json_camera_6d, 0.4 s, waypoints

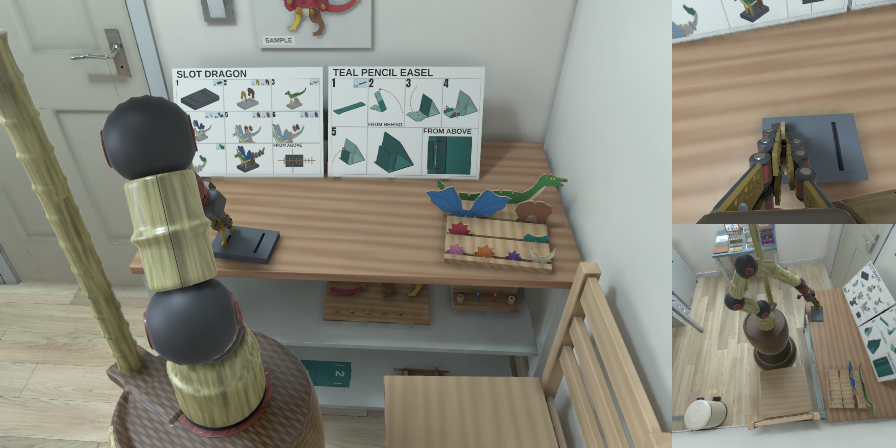R -267 -3 1369, 15 29 94, 97 13 -20, 3. Base. Camera 1691, -4 -76 -65
{"arm": {"position": [-0.267, -0.003, 1.369], "rotation": [0.176, -0.949, 0.262, 0.972, 0.126, -0.196], "gripper": 0.003}, "base": [0.000, 0.000, 0.000]}

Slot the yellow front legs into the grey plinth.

{"arm": {"position": [-0.266, 0.001, 1.377], "rotation": [0.183, -0.934, 0.307, 0.973, 0.126, -0.195], "gripper": 0.000}, "base": [0.000, 0.000, 0.000]}
